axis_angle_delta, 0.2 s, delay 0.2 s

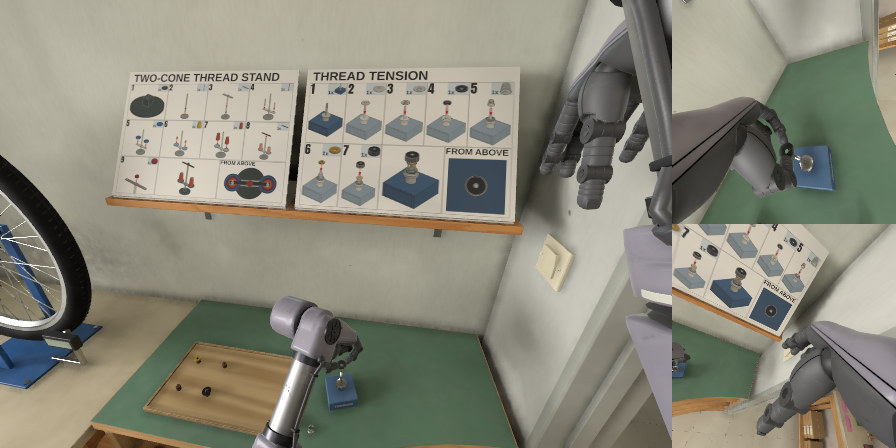R 592 -59 611, 0 0 -100, 100 0 0, 96, tips 15 -12 123, 26 105 124, 5 106 125, -16 106 122, -40 102 103. L 660 223 105, 0 -1 -100, -89 46 0, 9, tips 16 -28 108, 22 -59 109, 5 -44 68, -12 -41 60, -27 -39 54. Base. Head 25 25. Camera 243 40 688, 82 39 -42, 43 -90 0

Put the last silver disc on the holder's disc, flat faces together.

right position: 0.0 0.0 0.0
left position: -0.2 0.0 -2.2; rotation: 0.88 0.48 -0.02 0.5; gripper: 0.6; thumb: 0.0 -0.2 -0.1; index: 0.0 0.2 -0.1; middle: 0.0 0.0 0.0; ring: 0.0 0.0 0.0; little: 0.0 0.0 0.0
base: 0.0 0.0 0.0
